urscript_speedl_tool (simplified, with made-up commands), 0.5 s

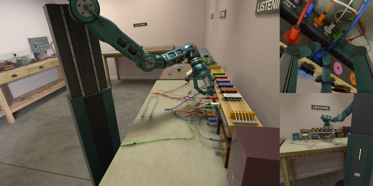R 331 355 798, 36 92 -15, 11 12 99, 23, tips 0 -23 153, 20 12 152, -11 7 149. Base. Camera 505, -4 38 92, 100 10 0

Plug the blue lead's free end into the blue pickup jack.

speedl(in_tool([0.013, 0.001, -0.052, 0.03, 0.02, 0.01]), a=5)
rq_move(187)
set_thumb([0.000, 0.000, 0.000])
set_index([-0.001, -0.002, 0.000])
set_middle([-0.012, 0.006, 0.003])
set_base([0.000, 0.000, -0.002])
